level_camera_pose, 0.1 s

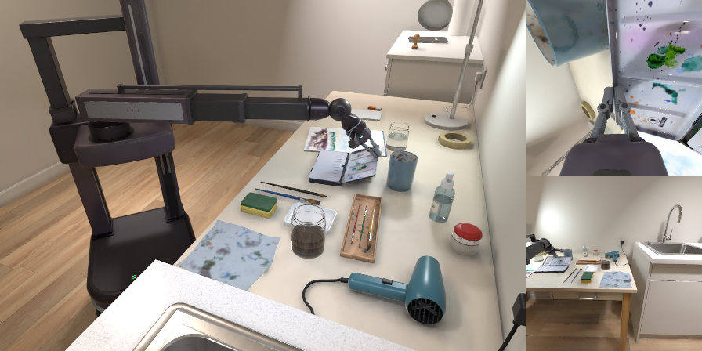R 362 555 1058, 64 73 -22, -69 68 24, 1. Camera 623, -2 51 86, 100 3 0
R590639514564573478431568524001

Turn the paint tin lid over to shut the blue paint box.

R587634516574562474441578521000
